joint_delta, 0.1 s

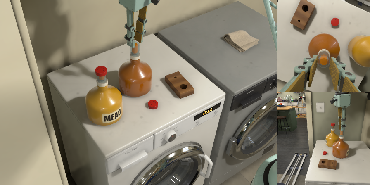R joints -5 28 105 1 42 -10, 774 74 256, 8 2 -100, -26 97 0, 34. Torso joints 154. Camera -151 669 1020, 60 -40 -69, -55 -83 0

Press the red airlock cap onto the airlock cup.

R500486504500509500532
